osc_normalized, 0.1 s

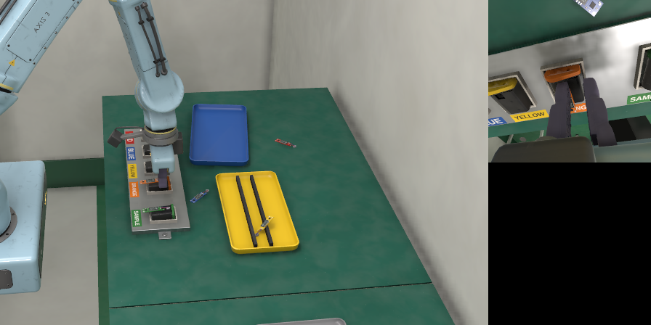R 417 157 41, 2 -2 -100, 0 -100 2, 14. Camera 320 -1233 960, 16 83 -53, 99 -16 4

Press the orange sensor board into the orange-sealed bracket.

[0.000, 0.000, 0.000, 0.000, 0.000, 0.000, 0.61]
